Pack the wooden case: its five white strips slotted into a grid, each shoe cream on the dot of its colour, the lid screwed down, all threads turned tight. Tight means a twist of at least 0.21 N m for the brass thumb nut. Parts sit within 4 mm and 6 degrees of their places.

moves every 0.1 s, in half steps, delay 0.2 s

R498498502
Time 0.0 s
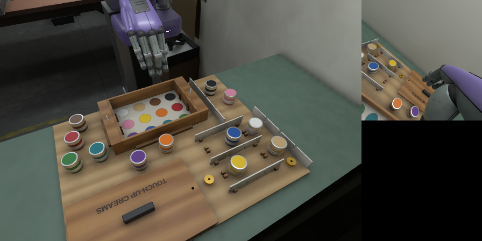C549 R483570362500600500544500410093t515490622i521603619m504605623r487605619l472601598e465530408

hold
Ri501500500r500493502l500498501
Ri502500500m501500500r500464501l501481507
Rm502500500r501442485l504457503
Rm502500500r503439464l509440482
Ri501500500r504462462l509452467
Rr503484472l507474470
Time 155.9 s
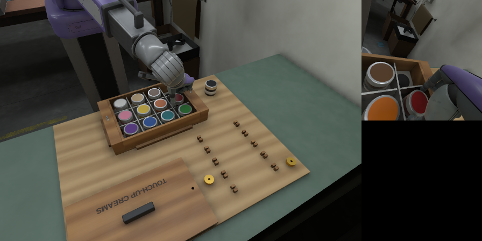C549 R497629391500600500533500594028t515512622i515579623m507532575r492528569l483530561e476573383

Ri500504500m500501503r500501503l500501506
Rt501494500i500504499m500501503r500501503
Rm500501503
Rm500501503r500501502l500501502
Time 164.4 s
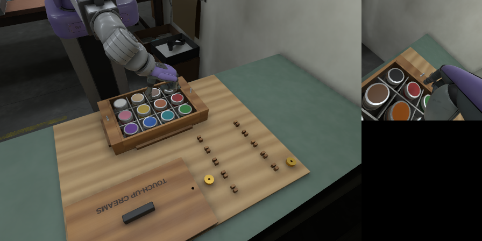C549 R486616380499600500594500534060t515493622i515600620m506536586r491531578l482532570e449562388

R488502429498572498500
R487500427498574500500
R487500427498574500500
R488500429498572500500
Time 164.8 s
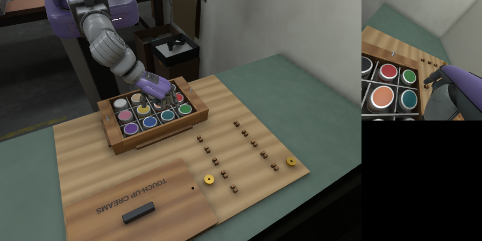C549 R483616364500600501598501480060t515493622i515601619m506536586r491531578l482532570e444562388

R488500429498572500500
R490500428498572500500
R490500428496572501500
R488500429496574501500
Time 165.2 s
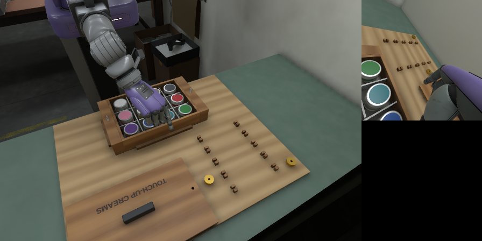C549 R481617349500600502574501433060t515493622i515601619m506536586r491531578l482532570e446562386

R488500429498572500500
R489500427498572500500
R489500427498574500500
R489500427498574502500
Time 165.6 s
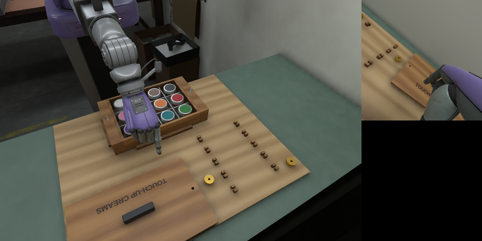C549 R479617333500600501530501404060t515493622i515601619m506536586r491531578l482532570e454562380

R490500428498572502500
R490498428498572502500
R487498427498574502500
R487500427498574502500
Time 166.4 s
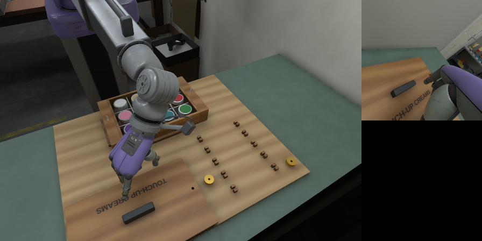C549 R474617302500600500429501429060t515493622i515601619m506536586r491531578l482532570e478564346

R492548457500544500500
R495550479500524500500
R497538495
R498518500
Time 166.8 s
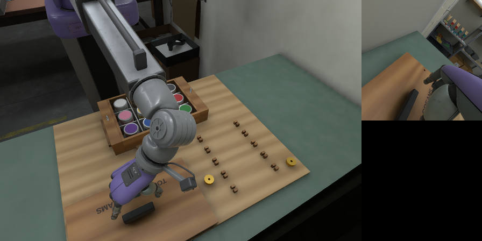C549 R473626292500600501410501457060t515493622i515601619m506536586r491531578l482532570e483572329

hold
hold
R498508502
R498520502498500500500t500502500i500499500
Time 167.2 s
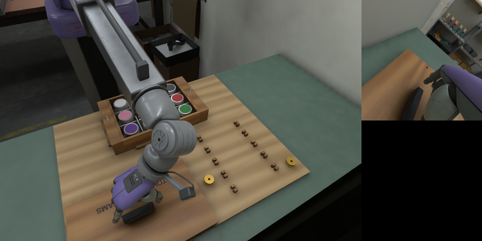C549 R472629292500600501410500457060t515493622i515601619m506536586r491531578l482532570e483574329

R498524502t500503501i500497501
R498520502t500512502i500490503m500499498r500499497l501500499
R498510502t500502500i500501500m500500501r500500499l500500501
Rt500500499i500499500m500500501
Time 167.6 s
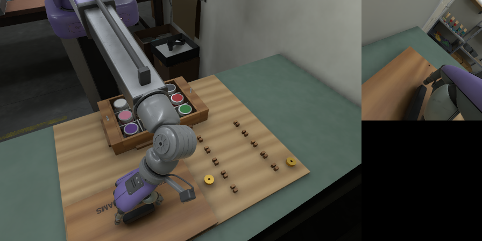C549 R472634292500600500410500457054t515497623i515597621m506536586r491531578l482532570e484578329

Rt500496499i500498500
Rt500508501i500487503m500499498r500500498l501500499
Rt501519501i501479503m500498496r500499496l501499497
Rt501526500i501473502m500498496l502499496
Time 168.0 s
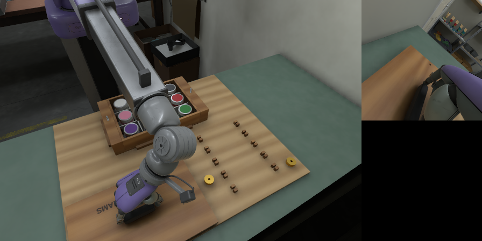C549 R472634292500600500410500457052t515499623i515594621m506536587r492531578l482532570e484579329

R500496502m500498496r500499496l502499496
R500476502t501529497i501475500m500498496r500499496l502500496
R498448502m500499496r500499496l501499496
R497416503m501499496r500499496l501499496
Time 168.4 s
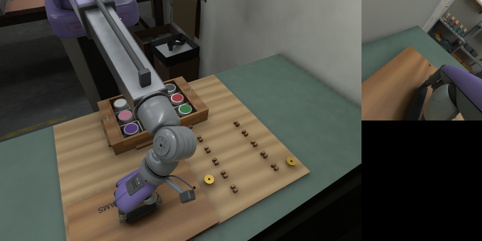C549 R473633292500600500410500457047t515499623i515589622m506533581r492530573l483531565e484577329

R496398511t501528498m501499496r500499496l501500496
R498416546m500499496r500499496
R500448582m500499496r500499496
R501476602m500499496r500499496l500500498
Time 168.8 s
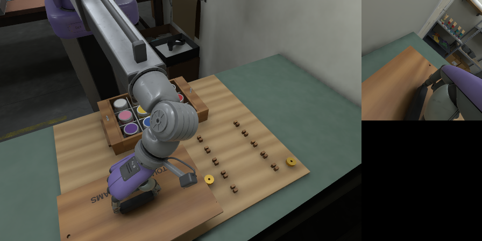C549 R473615297500600500410500457046t515500622i515590622m507532576r492529569l484530560e483562334

R498492609
R499498613m500500497r500500497l500501499
R499500613
R499500613
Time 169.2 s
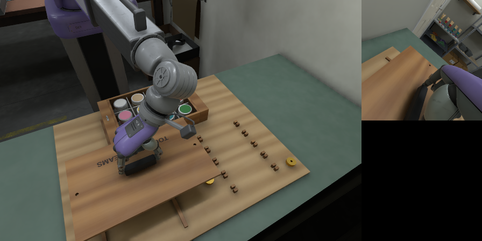C549 R473612320500600499410500457046t515500622i515589622m507531572r492528566l483530557e482559356

R501498613m500501498r500501497
R501498611
R499500613
R500500615
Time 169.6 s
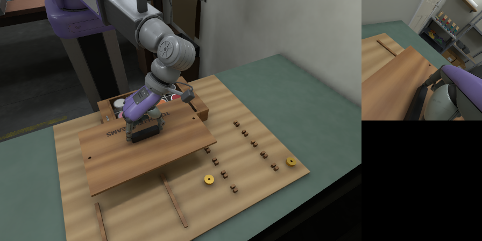C549 R474613344500600499410499457046t515500622i515589622m507532570r492529564l483531557e481560379

R501498613
R501498613
R499500603
R499504578
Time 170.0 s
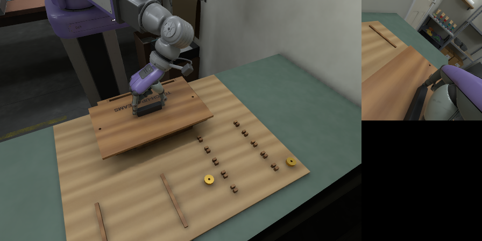C549 R475613368500600499410499457046t515500622i515589622m507532569r492529564l483531557e480560401

R499508551
R500506525
hold
hold
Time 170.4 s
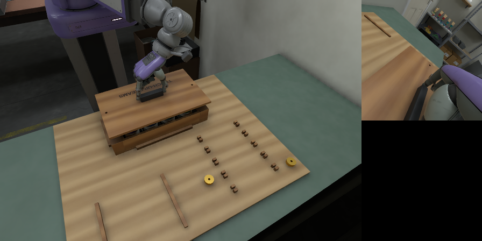C549 R475614380500600499410499457046t515500622i515589622m507532569r492529564l483531557e479561412

R495504497
R491510496502498502500
R491512496
R495512497500500500500
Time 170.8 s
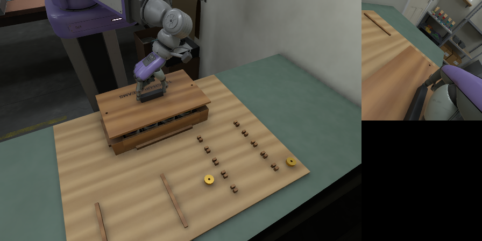C549 R474616380499600500410499456046t515500622i515589622m507532569r492529564l483531557e478562411

hold
R498500500
Rt500528498
hold
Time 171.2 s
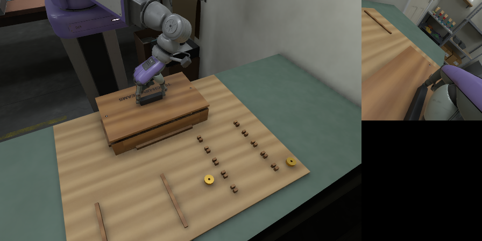C549 R474618380499600500410499456046t515500622i515589622m507532569r492529564l483531557e478564411

hold
R498502500
R498510500
R498512500
R496510501t500522500i501482501
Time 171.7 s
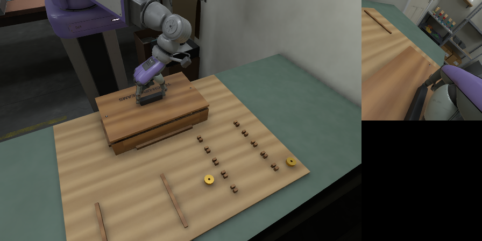C549 R474619380499600500410499456046t515500622i515589622m507532569r492529564l483531557e478565411

R496506501t500507501i500494501r500500499l501500500
R498502498t500499500i500501500r500500501l499500500
Rr499500500l500500501
R498500500r500500499l500500501
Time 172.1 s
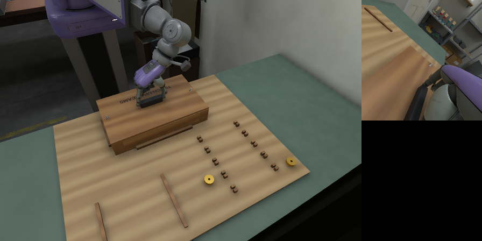C549 R474621380499600500410499456048t515498623i515591622m507532569r493529564l483531556e478566411

Rt501500500i501500500r500500499l501500500
Rt500498500i500502499
Rt500493500i500508498m500501505r500500503l500500502
Ri500509498m500501510r499501506l500500509
Rt500497500m499502512l500500506
R498492500t500501500m499502511l500501508
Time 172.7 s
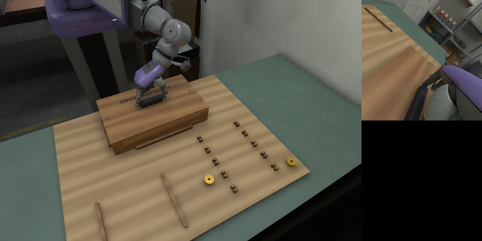C549 R474622380499600500410499456057t515493622i515597620m507533572r492529566l483531558e478566411

R498480500i501500500m500503508r500501503
R498472498r500501503l499501505
R498474498r500501503l500501502
R498480500r499501503l500501502
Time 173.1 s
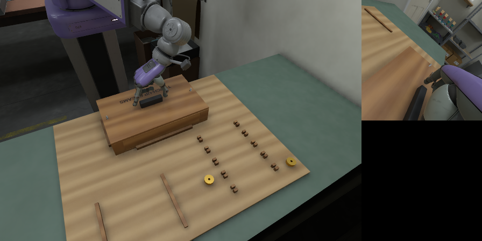C549 R474619380499600500410499456061t515492622i515601619m506535585r492530573l482531566e478564411

R498488500l500501502
Rr500500502
hold
Rr500500501
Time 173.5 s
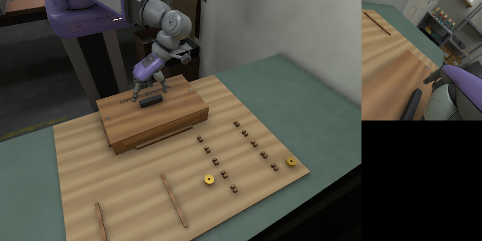C549 R474616380499600500410499456061t515492622i516601619m507536586r491531577l482533569e478562411

Rm499500501l501500502
Ri502501500m499505510
Rt500499500i505502500m498523528l500500501
Rt500498500i506503500m499545535l500500501
Ri506502500m501554525
Rm502545510
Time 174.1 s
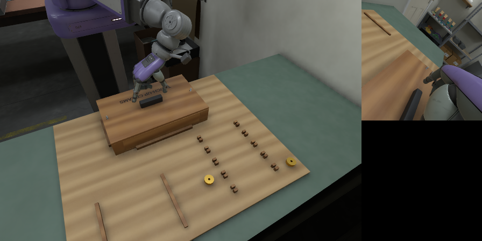C549 R474616380499600500410499456069t515492622i519602619m505549606r491532578l482533570e478562411

Rm501528501
hold
Rm500505499
R502500491500494500500t500503500i500497501m500497499
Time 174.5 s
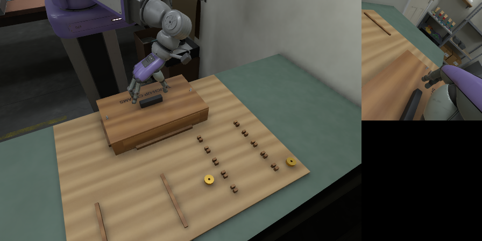C549 R474616380499600500410499456093t515490622i524603619m506602624r491532579l482532570e478562411

R513498476500484500500t500506500i500494502m500493500
R529498454500470500500t500509500i500491503m500490500
R542498433500456500500t500510500i500490503m500489500
R552498420500448498500t500510500i500490502m500489500
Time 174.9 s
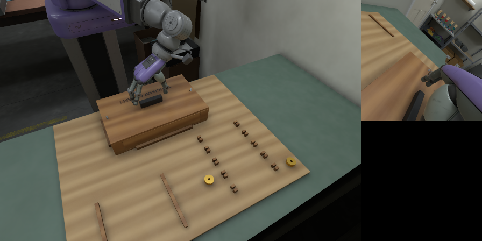C549 R476616376499600500414499449090t515495622i524599621m506600623r491532579l482532570e480562408

R555498416500444498500t500510500i500490501m500489500
R554496414500442498500t500510500i500489501m500489500
R554496412500442498500t500508500i500489500m500489500
R556496413498442498500t500507500i500489500m500489500
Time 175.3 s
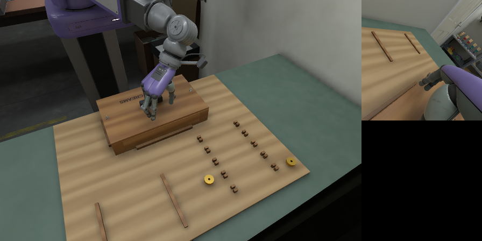C549 R487616359499600501439500420064t515507622i524586623m506586623r491532579l482532570e483562398

R554496414498442498500t500506500i500492500m500495500
R554496414498442498500t500506500i500498500m500496500
R554498414499442496500t500507500i500498500
R555498416499442496500t500502499i499496499m500495499r500499499l501500500
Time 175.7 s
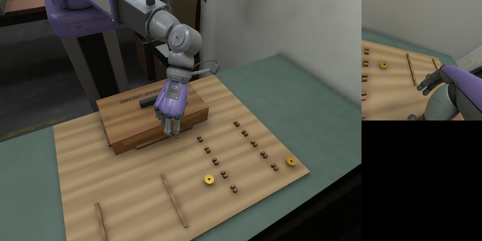C549 R499615340498600501478501402043t515516623i524574623m506575623r491532579l482532570e486562384

R554496414497442497500t500497500i500499500m500499500r500500499
R554496414498442498500t500499500m500501500l500500501
R554496414500442498500t500501500i500501500m500501500l500500501
R555494416499444496500t501511498i499495500m500496499r500499498l500500499
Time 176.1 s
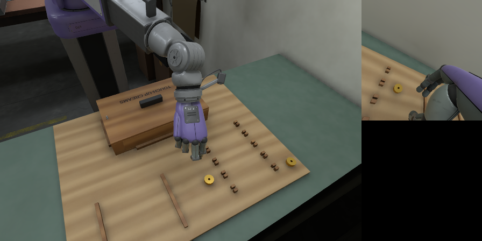C549 R511615322499600501521501402039t515518622i524572623m506572623r491531578l482532570e487562364

R555494416499444496500t500504500i500500499m500501500r500500499l500500501
R545496426500452498500t500501500i500501500m500501500
R535496445500464498500
R519496467500476498500
